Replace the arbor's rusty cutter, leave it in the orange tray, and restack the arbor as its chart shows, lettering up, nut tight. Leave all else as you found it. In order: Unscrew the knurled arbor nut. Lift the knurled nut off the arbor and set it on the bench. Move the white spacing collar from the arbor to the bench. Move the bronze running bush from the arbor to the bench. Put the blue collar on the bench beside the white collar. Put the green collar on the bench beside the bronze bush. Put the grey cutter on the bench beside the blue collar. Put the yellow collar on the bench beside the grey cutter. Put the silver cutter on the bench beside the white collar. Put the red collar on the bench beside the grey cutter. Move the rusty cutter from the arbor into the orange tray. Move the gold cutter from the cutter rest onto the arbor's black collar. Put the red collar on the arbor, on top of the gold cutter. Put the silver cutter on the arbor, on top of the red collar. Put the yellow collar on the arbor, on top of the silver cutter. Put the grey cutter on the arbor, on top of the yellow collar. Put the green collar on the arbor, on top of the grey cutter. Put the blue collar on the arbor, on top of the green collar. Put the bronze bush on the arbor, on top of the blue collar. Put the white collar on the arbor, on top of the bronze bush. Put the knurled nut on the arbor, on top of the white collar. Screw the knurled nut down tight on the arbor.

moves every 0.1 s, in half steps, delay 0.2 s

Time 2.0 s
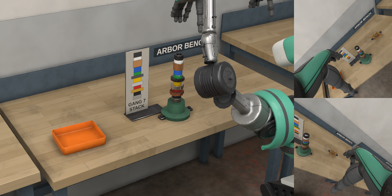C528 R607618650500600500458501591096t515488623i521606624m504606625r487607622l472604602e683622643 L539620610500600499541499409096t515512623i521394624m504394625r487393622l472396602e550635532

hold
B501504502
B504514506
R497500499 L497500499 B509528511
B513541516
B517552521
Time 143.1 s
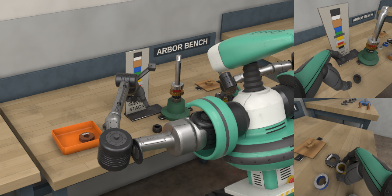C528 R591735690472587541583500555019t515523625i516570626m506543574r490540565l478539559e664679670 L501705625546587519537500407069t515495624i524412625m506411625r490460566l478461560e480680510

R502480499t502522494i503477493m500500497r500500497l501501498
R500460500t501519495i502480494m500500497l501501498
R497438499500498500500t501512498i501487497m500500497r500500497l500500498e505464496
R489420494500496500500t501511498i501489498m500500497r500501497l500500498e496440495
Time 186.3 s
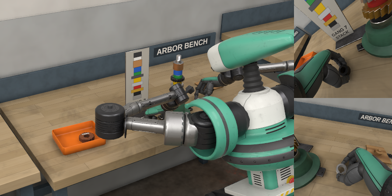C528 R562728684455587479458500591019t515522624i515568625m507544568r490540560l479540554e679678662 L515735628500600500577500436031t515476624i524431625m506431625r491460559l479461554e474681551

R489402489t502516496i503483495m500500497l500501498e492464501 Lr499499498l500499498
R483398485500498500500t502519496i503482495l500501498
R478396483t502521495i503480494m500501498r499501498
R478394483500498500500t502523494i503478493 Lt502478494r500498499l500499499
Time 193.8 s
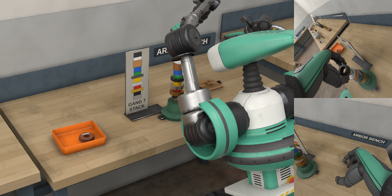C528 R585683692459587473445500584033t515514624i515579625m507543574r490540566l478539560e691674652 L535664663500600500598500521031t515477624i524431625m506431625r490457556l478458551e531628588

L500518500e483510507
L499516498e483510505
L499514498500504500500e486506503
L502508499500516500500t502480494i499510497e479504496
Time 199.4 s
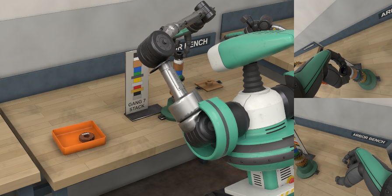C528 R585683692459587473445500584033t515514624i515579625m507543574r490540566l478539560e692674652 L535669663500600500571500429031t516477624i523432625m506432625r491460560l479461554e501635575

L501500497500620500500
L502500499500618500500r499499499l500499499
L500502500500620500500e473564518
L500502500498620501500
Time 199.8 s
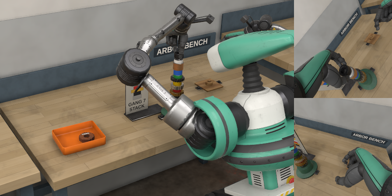C528 R585683692459587473445500584033t515514624i515579625m507543574r490540566l478539560e691674652 L535669663499600500496500400031t515477624i524432625m506431625r491459557l479460552e488649571

L502502499498620501500i499510497r500499499l500499499
L502502499498620501500e532538573
L502502499500622500500e551516579
Re500498500 L502502499498622501500
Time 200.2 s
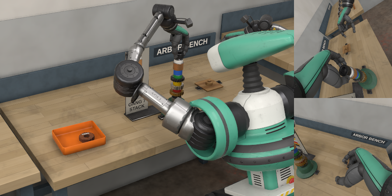C528 R585683692459587473445500584033t515514624i515579625m507543574r490540566l478539560e691674652 L535669663500600500424500435031t516477624i524432625m506432625r490458556l479459551e490658581

L502502499498608501500t500487497i499506498m500506498
L502500499499566503500t500497500i500502500m500502500
L501502497501522502500t499501500i500499500m500499500
L500500500499486503500t499501500i500498500m500498500
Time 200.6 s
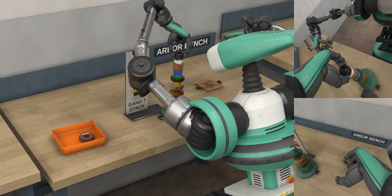C528 R585683692459587473445500584033t515514624i515579625m507543574r490540566l478539560e691673652 L535669663501600500400501506031t516478624i524432625m506432625r490458556l478458551e503658595

L500502500498458501500t500501500i500498500m500497500
L500500500500422500500t500502500i500497500m500497500e437500439
L499498498500396500500t500506500i500493500m500492500r500501502l500501501
L499496496502382499500t500506500i500493500r500503503l500501503
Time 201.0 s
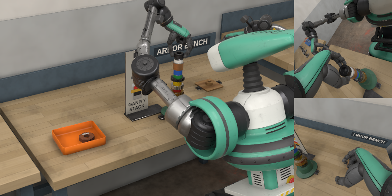C528 R585683692459587473445500584033t515514624i515579625m507543574r490540566l478539560e692673652 L535670663500600500400500491036t515480624i524430625m506429625r490458556l478458551e497658590

L499500498502380499500t500503500r500501506l501503504e456470417
L500500500502380499500r500501504l501502506
L500498500502380499500t500499500i500499500r500500503l500501503
L502494499502380499500r500500502l500500502e517434463
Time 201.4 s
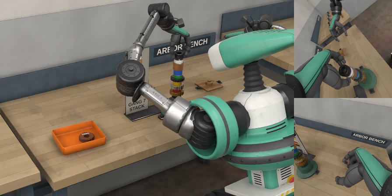C528 R585683692459587473445500584033t515514624i515579625m507543574r490540566l478539560e691674652 L535670663499600499437499423049t515486624i524423625m506422625r490460560l479460554e487653574

L502496499502380499500r500500502l500500502
L502498499502380499500r500500502
L499502503500378500500r500500502e560450532
L499502503500378500500r500500502l500500502
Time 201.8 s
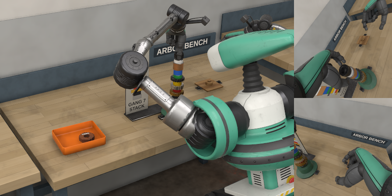C528 R585683692458587473445500584033t515514624i515579625m507543574r490540566l478539560e692673652 L535669662500600500514500401048t515485624i524422625m506422625r490460563l479461557e493640570

L498500501500378500500t500496500i500504500m500504500r500500502
L499496498500380500500t500495500i500505500m500505500e594468561
L501498497498380501500
L502500499498380501500t500496500i500504500m500505500e604492566
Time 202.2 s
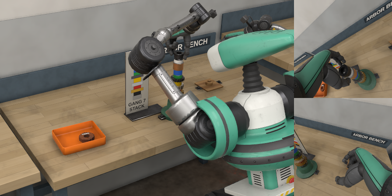C528 R585683692459587473445500584033t515514624i515579625m507543574r490540566l478539560e691674652 L535670663501600501583500444045t515483624i524424625m506424625r490460566l478461560e508633580

L502500499498392501500t500496500i500504500m500505500e608486549
L502498499498434501500t500501500i500504500
Li500504500m500505500
Li500504500m500501500
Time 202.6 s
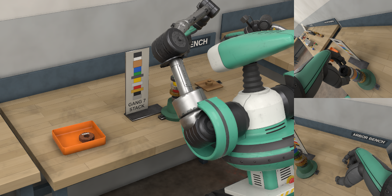C528 R585683692459587473445500584033t515514624i515579625m507543574r490540566l478539560e691674652 L535670663500600500598500517036t515480625i524429625m506430625r490460566l478461560e527630590

L499500498500500500500t500494499i499502500m500503499
Lt501485498i499504499m500505498r500500497l501499498
Lt501479496i499507498m500508497
Lt501482496l501499497
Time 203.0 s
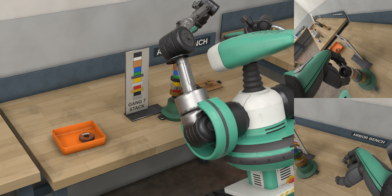C528 R585683692459587473445500584033t515514624i515579625m507543574r490540566l478539560e691674652 L534669663500600500598500521034t515480624i524432625m506431625r490460566l478461560e527631590

Lt501483496i499510498m499510497r500500497l501500497
Lt501485497i499508498m499509497
L499498498r500500497l500500498
Lr500500497l500500498
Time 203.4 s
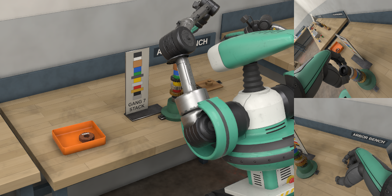C528 R585683692459587473445500584033t515514624i515579625m507543574r490540566l478539560e692674652 L535669663500600500598500521031t515478624i524432625m506431625r490460562l479460556e527631590

Ll500500498
Lr500499497l500500498
hold
Ll500499498
L501498497500510500500
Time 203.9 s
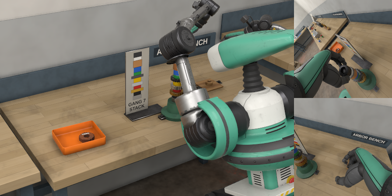C528 R585683692459587473445500584033t515514624i515579625m507543574r490540566l478539560e691674652 L535669663500600500598500521031t515478625i524432625m506432625r491459558l479460553e527631590

L501498497500528500500r499499499e485486480
L499500498500560500500t500484496l500499499
L499500498500592500500t499483496i498508498r499499499
L499500498500612500500t499481495i498509498m500509497r500499499e400512443
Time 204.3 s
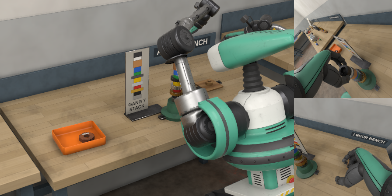C528 R585683692458587473445500584033t515514624i515579625m507543574r490540566l478539560e691673652 L535669663500600500600500502031t516478625i524432625m506432625r490459557l479459552e523628586

L501500497500620500500t499479494i498511497m500510496r500498499e387538450
L501500497500620500500t499478494
L501500497501620502500t499479494
L501500497501620502500
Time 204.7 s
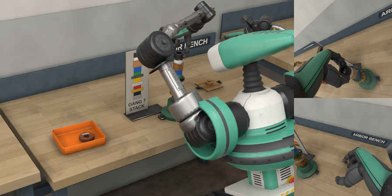C528 R585683692459587473445500584033t515514624i515579625m507543574r490540566l478539560e691674652 L535670663501600499571499430031t516477624i523432625m506432625r490457556l478458551e503634576

L499500498500622500500
L499500498500622500500e445568487
L499500498500620500500
L499500498500620500500
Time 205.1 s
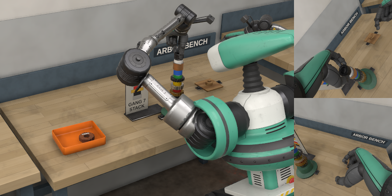C528 R585683692459587473445500584033t515514624i515579625m507543574r490540566l478539560e691674652 L535670663499600499496499400031t516477624i523432625m506431625r490457556l478458551e489647571

L499500498499620498500
L499500498499622498500e519546563
L500500500499622498500
L500502500500622500500e562504579
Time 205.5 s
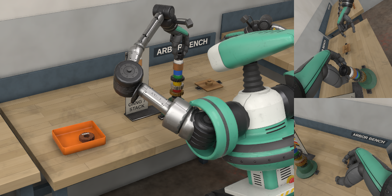C528 R585683692459587473445500584033t515514624i515579625m507543574r490540566l478539560e692674652 L535670662500600500424500435031t515477624i523432625m506431625r490457556l478458551e488658579

L500502500501618502500t499482495i499510497m500510497
L502500499501588502500t499492498i500505499m500505499
L502500499498544501500t501500500i500499500m500499500
L500500500498500501500t501500500m500498500
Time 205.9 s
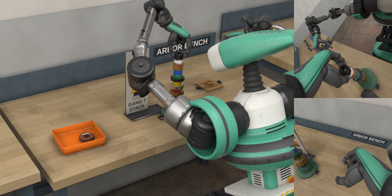C528 R585683692459587473445500584033t515514624i515579625m507543574r490540566l478539560e691673652 L535670662500600501400500506031t515478624i524432625m506432625r490457556l478458551e501658594

L500500500501472502500t500501500i500497500m500497500
L500500500501440502500i500497500m500497500e448500452
L500500500500408500500t500503500i500496500m500496500
L499498498499386498500t500506500i500493500m500493500r500502504l500500503
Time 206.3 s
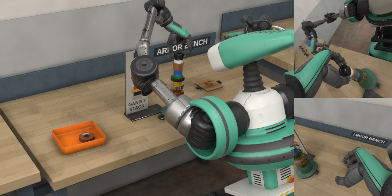C528 R585683692459587473445500584033t515514624i515579625m507543574r490540566l478539560e691673652 L535670663499600500400499491036t515480624i524429625m506429625r490457556l478458551e498658591

L499498498502380499500t500505500i500494500r500501503l500501503e445478412
L499498498502378499500t500503500r500502507l501502506
L500498500502380499500r500501504l500501504
L500496500504380499500r500500504e507438452
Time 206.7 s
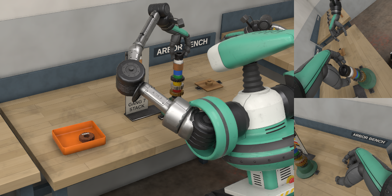C528 R585683692459587473445500584033t515514624i515579625m507543574r490540566l478539560e691674652 L535670662499600499437498422048t515485624i524423625m506422625r490458559l478460554e488654575

L500498500502380499500m501500500r500500502l500500502
L502498499502380499500r500500502
L500502500500380500500t500499500r500500502
L499500503500380500500r500500502l501500501
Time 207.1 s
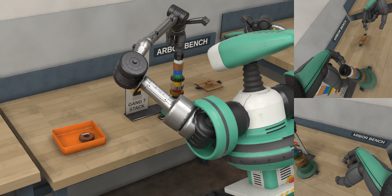C528 R585683692459587473445500584033t515514624i515579625m507543574r490540566l478539560e692673652 L535670662500600499514499401049t515485624i524422625m506422625r490459564l478460558e492642570

L498498501500378500500i500501500m500501500r500501502l501501501
L500498500500378500500t500495500i500505500m500505500
L502498499501378502500
L502500499498380501500t500495500i500505500m500505500
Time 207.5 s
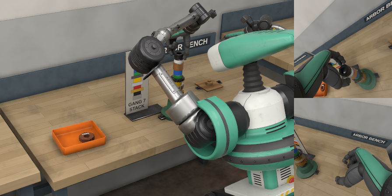C528 R585683692459587473445500584033t515514624i515579625m507543574r490540566l478539560e691673652 L534670663501600500583499444046t515484624i524424625m507423625r490460566l479461559e506633579

L501502497498382501500t500496500i500504500m500505500e609490557
L501502497497412499500t500501500i500504500m500505500e593484534
L502496499500456500500i500504500m500505500
Li500504500m500505500
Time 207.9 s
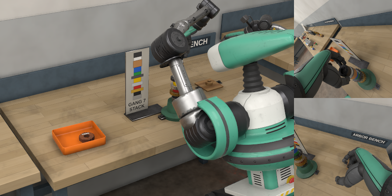C528 R585683692459587473445500584033t515514624i515579625m507543574r490540566l478539560e691674652 L535670663500600500599500517036t515480624i524430625m507430625r490460566l479461559e525631589

Lt500499500i499500500m500501500
Lt500490498i499503499m499504498r500500499l500500499
L502500499498506501500t501482496i499506498m499507497r500500497l500500498
L502500499500520500500t502478495i499510497m499510496l501500497
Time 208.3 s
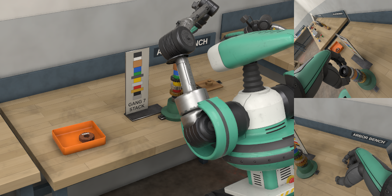C528 R585683692459587473445500584033t515514624i515579625m507543574r490540566l478539560e691673652 L534670663500600500598500522034t515480624i523431625m507431625r490460566l479461559e527630590

L501498497500542500500r500500497
L499498498500576500500i499511497m500511496r500500497l501499497e448484452
L500500500500602500500t500481495r500500497e417500445
L502500499500616500500r500500497l500500498
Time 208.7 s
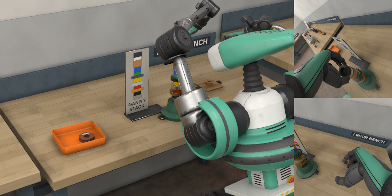C528 R585683692458587473445500584033t515514624i515579625m507543574r490540566l478539560e692674652 L535670663500600500600500493031t516478624i523432625m506432625r490460562l479461556e521628585

L502500499500620500500r500500497l500500498e385548456
L501500497501620502500
L501500497500620500500t499481496r500499497l500499498
L501500497500620500500
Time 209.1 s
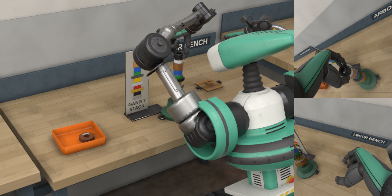C528 R585683692458587473445500584033t515514624i515579625m507543574r490540566l478539560e692673652 L535670663500600500563500423031t516478624i524432625m506432625r490460559l479461553e500636575

L501500497500620500500e440568479
L501500497500620500500
L501500497500620500500t499481495r499499499l500499499
L499500498499620498500e492558538
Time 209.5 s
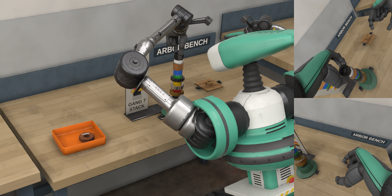C528 R585683692459587473445500584033t515514624i515579625m507543574r490540566l478539560e692674652 L535670663499600500486500401031t515477624i524432625m506431625r490459557l479460552e488649571

L499500498497620499500
L501500497497620499500r500498499
L501502497497620499500e552518580
L502502499498620501500
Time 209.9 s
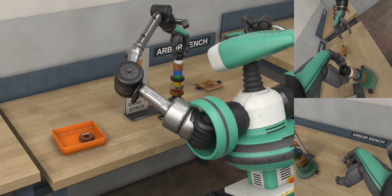C528 R585683692459587473445500584033t515514624i515579625m507543574r490540566l478539560e692674652 L535670662499600500418499443031t515477624i524432625m506431625r490458556l478459551e489659581

L502502499500608500500t500488498i499507499m500508498e581490577
L502500499500568500500t500497500i500502500m500502500r500501500
L500500500500522500500t500501500i500499500m500499500
L499500498498484501500i500498500m500498500
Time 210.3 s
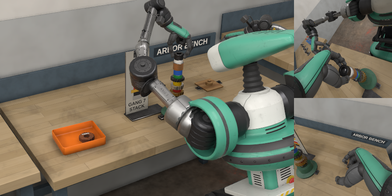C528 R585683692459587473445500584033t515514624i515579625m507543574r490540566l478539560e691674652 L535670662500600500400500509032t515479624i524432625m506432625r490457556l478459551e502658595

L499502498500458500500t500501500i500497500m500497500
L500500500500424500500t500501500i500497500m500497500e439498440
L498500501500396500500t500506500i500493500m500492500r500501502l500501501
L499496498502382499500r500503503l501503503
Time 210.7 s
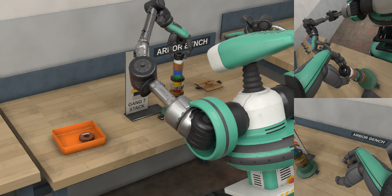C528 R585683692459587473445500584033t515514624i515579625m507543574r490540566l478539560e691674652 L535671663500600500401499483037t515480625i524429625m506429625r490458556l478459551e496659590

L501500497502378499500t500504500i500495500r500501506l500502505e456470417
L500498500502380499500t501501500r500501504
L500498500501380497500r500500503l500500503
L502498499504380499500i500499500r500500502e516438464
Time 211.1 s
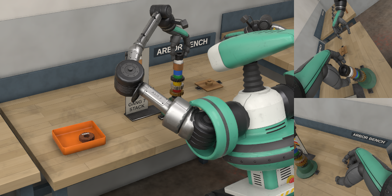C528 R585683692459587473445500584033t515514624i515579625m507543574r490540566l478539560e692673652 L535671662499600499445499416048t514485624i524423625m506422625r490460561l478461555e487653574

L502498499502380499500r500500502l501500502
L500498500502380499500r500500502
L501498502500380500500r500500502l501500502
L500498500500378500500r500500502
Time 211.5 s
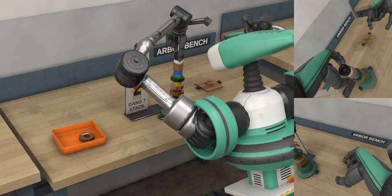C528 R585683692459587473445500584033t515514624i515579625m507543574r490540566l478539560e692673652 L535670662501600500525500403049t515485624i524422625m506422625r490460563l479461558e493641570

L500498500500378500500t500496500i500504500m500504500r500500502l500500502
L500498500500380500500t500495500i500505500m500505500
L500500500498380501500t500495500m500505500
L502500499498380501500t500495500i500504500m500505500e600494567
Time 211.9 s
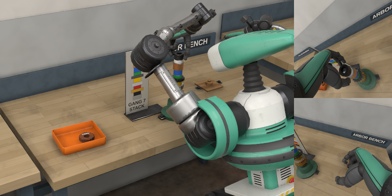C528 R585683692459587473445500584033t515514624i515579625m507543574r490540566l478539560e691673652 L535670663501600501588500453043t515483624i524425625m506424625r490460566l479461560e508633580

L501502497498392501500t500496500i500504500m500505500e607486547
L501498497498434501500t500501500i500504500m500505500
L501496497500474500500i500504500m500505500
L499498498i500504501m500501500
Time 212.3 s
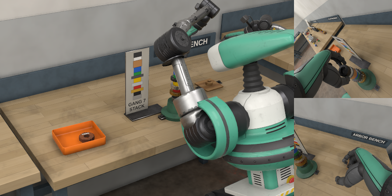C528 R585683692459587473445500584033t515514624i515579625m507543574r490540566l478539560e691674652 L535670663500600500598500520035t515480625i524430625m506430626r490460566l479461560e526631590

Li500504500
Li500505500
Lt500493499i499503499m500504499l500500499
L503500501t501487498i499506498m500507498r500500497l501500498
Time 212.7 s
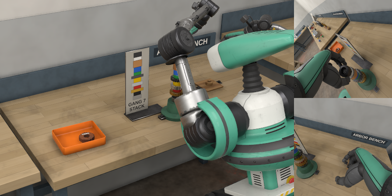C528 R585683692459587473445500584033t515514624i515579625m507543574r490540566l478539560e691674652 L534670662500600500598500522035t515482625i524432626m506431626r490460566l479461560e526631590

L504500500t501481496i498509497m500510497l501500497
Lt501484497m500508497r500500497
Lt501483496i498510497m500509496r500500497l501500497
Lt502482496i498512497m500511496r500500497
Lt502480495r500500497l501499497
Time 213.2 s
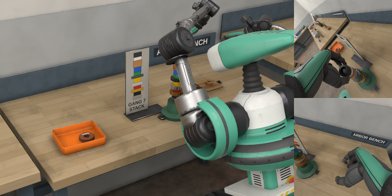C528 R585683692459587473445500584033t515514624i515579625m507543574r490540566l478539560e691674652 L535670662500600500598500522031t515478624i524432625m506432625r490460563l479461557e527631590

Lr500500497
L503500501500512500500l500500498e499492492
L503500501500528500500r500499497l500500498
L503500501500560500500
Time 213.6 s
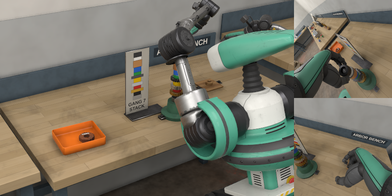C528 R585683692459587473445500584033t515514624i515579625m507543574r490540566l478539560e691674652 L535670663500600500598500520031t515478624i524432625m506432625r491460559l480460554e526631590

L503500501500592500500
L504500500500614500500t501481495r499499499l500499499e401508443
L504500500500622500500e387536450
L504500500500622500500
